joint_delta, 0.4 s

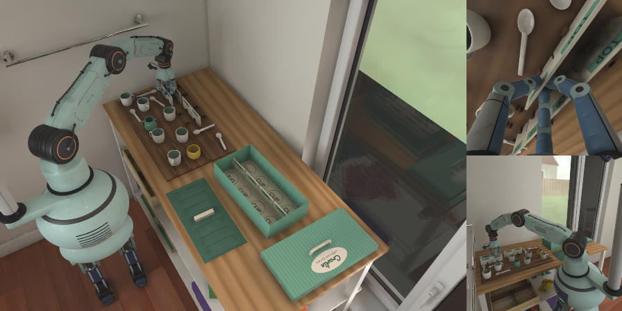R joints 56 62 51 8 65 29, 357 -558 70, 0 3 -100, 2 -100 -3, 7, tips 0 -13 147, 8 5 147, -10 6 147. Torso joints 281. Base. Camera -1138 -50 1274, 58 -34 -73, -51 -86 0

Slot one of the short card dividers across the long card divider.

R500500500500500500493t500509495i490493494m511494493 B500500500
